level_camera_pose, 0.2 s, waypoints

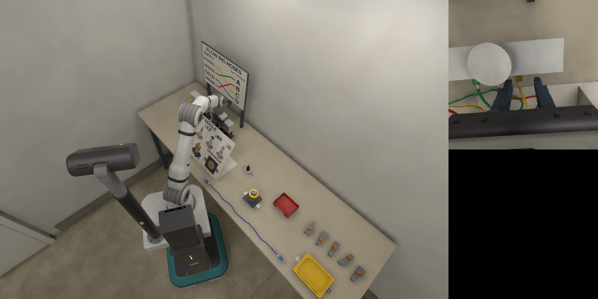R -15 1196 1056, 8 99 8, 66 0 -75, 35. Base. Camera 2195, 1 82 57, 100 -1 0
R496799514508599508566500425035 B500500500

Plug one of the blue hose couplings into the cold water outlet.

R503796506509599506561500421035
